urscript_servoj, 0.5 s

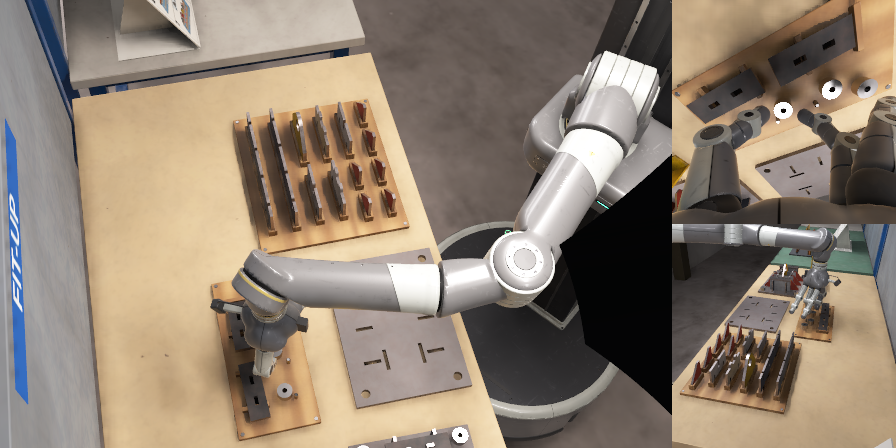R joints -15 98 -97 66 59 114 66, 710 -221 48, -5 -2 -100, -89 -44 5, 37, tips 0 -31 176, 30 120 161, 0 29 178, -30 120 161. Torso joints 836. Base. Camera 1134 242 1477, -41 -33 -85, -66 75 3
servoj([-0.2624, 1.7118, -1.6872, 1.1472, 1.0346, 1.9971, 1.1448])
rq_move(193)
set_thumb([0.000, -0.031, 0.176])
set_index([0.030, 0.120, 0.161])
set_middle([0.000, 0.029, 0.178])
set_ring([-0.030, 0.120, 0.161])
set_torso([0.836])
set_base([0.000, 0.000, 0.0000])

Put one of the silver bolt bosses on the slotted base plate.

servoj([-0.2618, 1.7402, -1.6952, 1.1454, 1.0685, 1.9879, 1.1540])
set_index([0.030, 0.122, 0.159])
set_ring([-0.030, 0.123, 0.158])
